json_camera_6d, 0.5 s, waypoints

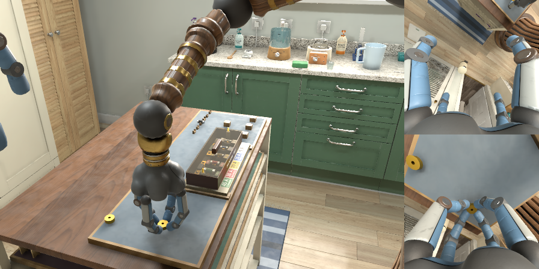R -99 217 890, 2 89 46, 91 17 -37, 22, tips 0 -20 178, 21 0 178, 0 21 178, -20 0 179. L -295 -23 386, 2 89 46, 48 -41 77, 195, tips 0 110 179, 110 0 179, 0 -110 179, -110 0 179. Base. Camera 664, -2 -89 -46
{"right": {"position": [-0.099, 0.217, 0.890], "rotation": [0.412, -0.428, 0.804, 0.911, 0.174, -0.374], "gripper": 0.022, "thumb": [0.000, -0.020, 0.178], "index": [0.021, 0.000, 0.178], "middle": [0.000, 0.021, 0.178], "ring": [-0.020, 0.000, 0.179]}, "left": {"position": [-0.295, -0.023, 0.386], "rotation": [-0.874, -0.210, 0.437, 0.485, -0.414, 0.770], "gripper": 0.195, "thumb": [0.000, 0.110, 0.179], "index": [0.110, 0.000, 0.179], "middle": [0.000, -0.110, 0.179], "ring": [-0.110, 0.000, 0.179]}, "base": [0.000, 0.000, 0.000]}

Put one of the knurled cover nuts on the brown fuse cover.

{"right": {"position": [-0.052, 0.119, 0.938], "rotation": [-0.128, -0.459, 0.879, 0.992, -0.075, 0.105], "gripper": 0.007, "thumb": [0.000, -0.015, 0.176], "index": [0.014, -0.001, 0.174], "middle": [0.000, 0.015, 0.175], "ring": [-0.012, 0.001, 0.175]}, "left": {"position": [-0.294, -0.023, 0.386], "rotation": [-0.874, -0.213, 0.437, 0.485, -0.407, 0.774], "gripper": 0.195, "thumb": [0.000, 0.110, 0.179], "index": [0.110, 0.000, 0.179], "middle": [0.000, -0.110, 0.179], "ring": [-0.110, 0.000, 0.179]}, "base": [0.000, -0.001, 0.001]}
